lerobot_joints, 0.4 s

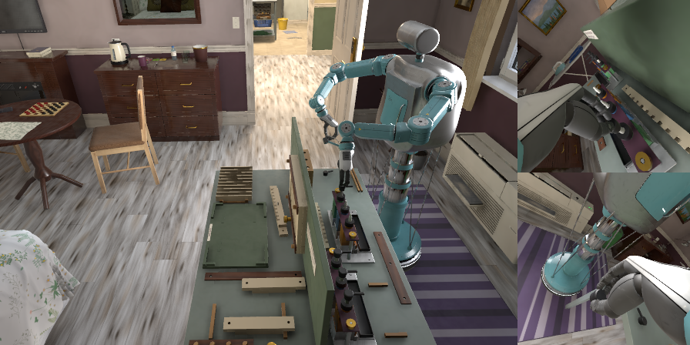R joints 73 46 -96 91 111 -72 -100, 369 -210 97, 3 -4 -100, -71 70 -5, 22, tips 15 27 124, 21 63 125, 4 64 126. L joints 76 43 -77 73 41 -97 104, 567 417 207, 0 1 -100, -23 -97 -1, 3, tips 15 -39 123, 21 -57 124, 4 -58 125. Torso joints 417. Base. Camera 1141 1562 1050, -16 -83 -54, -98 20 -2
{"right_j1.pos": 72.7, "right_j2.pos": 46.2, "right_j3.pos": -96.2, "right_j4.pos": 90.6, "right_j5.pos": 110.9, "right_j6.pos": -71.8, "right_j7.pos": -99.7, "right_grip.pos": 22, "right_thumb_x.pos": 15.5, "right_thumb_y.pos": 27.0, "right_thumb_z.pos": 124.5, "right_index_x.pos": 21.3, "right_index_y.pos": 63.1, "right_index_z.pos": 124.8, "right_middle_x.pos": 4.2, "right_middle_y.pos": 63.9, "right_middle_z.pos": 125.7, "left_j1.pos": 75.9, "left_j2.pos": 43.2, "left_j3.pos": -76.9, "left_j4.pos": 73.2, "left_j5.pos": 41.5, "left_j6.pos": -97.2, "left_j7.pos": 104.0, "left_grip.pos": 4, "left_thumb_x.pos": 15.5, "left_thumb_y.pos": -38.9, "left_thumb_z.pos": 123.2, "left_index_x.pos": 21.0, "left_index_y.pos": -56.9, "left_index_z.pos": 124.4, "left_middle_x.pos": 4.2, "left_middle_y.pos": -57.8, "left_middle_z.pos": 124.6, "t1.pos": 416.8, "forward.pos": 0.0, "left.pos": 0.0, "turn_left.pos": 0.0}

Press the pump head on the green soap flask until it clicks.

{"right_j1.pos": 72.7, "right_j2.pos": 45.9, "right_j3.pos": -96.2, "right_j4.pos": 90.2, "right_j5.pos": 111.0, "right_j6.pos": -71.9, "right_j7.pos": -99.7, "right_grip.pos": 7, "right_thumb_x.pos": 15.5, "right_thumb_y.pos": 32.5, "right_thumb_z.pos": 123.4, "right_index_x.pos": 21.2, "right_index_y.pos": 61.2, "right_index_z.pos": 124.3, "right_middle_x.pos": 4.4, "right_middle_y.pos": 60.5, "right_middle_z.pos": 124.7, "left_j1.pos": 74.4, "left_j2.pos": 42.5, "left_j3.pos": -77.0, "left_j4.pos": 71.7, "left_j5.pos": 41.0, "left_j6.pos": -95.5, "left_j7.pos": 104.4, "left_grip.pos": 0, "left_thumb_x.pos": 16.1, "left_thumb_y.pos": -47.1, "left_thumb_z.pos": 120.7, "left_index_x.pos": 20.7, "left_index_y.pos": -51.6, "left_index_z.pos": 123.3, "left_middle_x.pos": 4.2, "left_middle_y.pos": -54.2, "left_middle_z.pos": 123.5, "t1.pos": 416.6, "forward.pos": 0.1, "left.pos": -0.2, "turn_left.pos": 0.0}
